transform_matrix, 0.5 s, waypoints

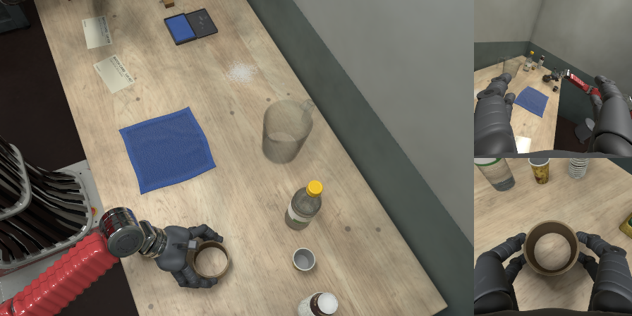R 534 -580 38, 58 -36 -73, -53 -85 0, 75, tips 18 -48 147, 18 43 146, -18 44 146, -18 -47 147. L 528 76 375, 11 -99 -11, -89 -14 43, 126, tips 18 74 147, 18 -74 147, -18 -74 147, -18 74 147. Camera 488 -751 924, 22 39 -90, 90 -43 4
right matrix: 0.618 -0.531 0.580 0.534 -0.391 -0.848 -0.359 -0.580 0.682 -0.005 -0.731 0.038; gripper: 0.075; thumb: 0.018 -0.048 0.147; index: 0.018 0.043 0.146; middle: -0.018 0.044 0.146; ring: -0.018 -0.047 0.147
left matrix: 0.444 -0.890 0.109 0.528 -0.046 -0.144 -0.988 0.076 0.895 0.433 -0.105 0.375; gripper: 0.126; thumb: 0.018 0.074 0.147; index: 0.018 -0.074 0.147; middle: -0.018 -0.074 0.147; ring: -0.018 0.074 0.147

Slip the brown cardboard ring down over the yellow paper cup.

right matrix: 0.629 -0.504 0.592 0.566 -0.368 -0.864 -0.344 -0.594 0.684 -0.002 -0.729 0.110; gripper: 0.061; thumb: 0.019 -0.043 0.147; index: 0.018 0.032 0.146; middle: -0.018 0.031 0.145; ring: -0.018 -0.031 0.146
left matrix: 0.443 -0.890 0.109 0.528 -0.046 -0.144 -0.988 0.076 0.895 0.433 -0.105 0.375
